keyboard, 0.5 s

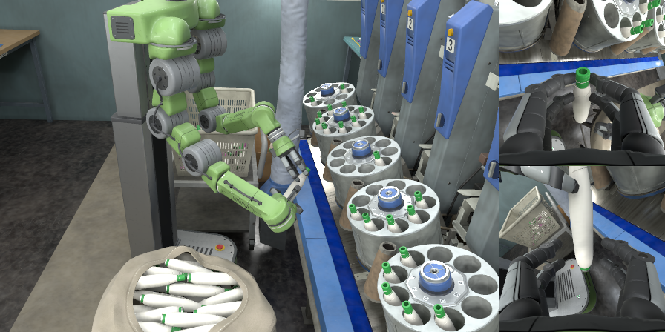R 145 800 1135, 16 45 88, 81 44 -38, 58, tips 18 -37 147, 18 37 146, -18 37 146, -18 -37 147. L 207 728 1203, 55 68 -49, -25 -43 -87, 12, tips 18 15 145, 18 -14 144, -18 -18 146, -18 20 146. Base. Camera 1566, 2 50 87, 100 -3 0

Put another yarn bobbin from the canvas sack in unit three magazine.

R> a35 f10 s105 k14 e10 j6 L> d59 r83 w17 q4 l11 x12
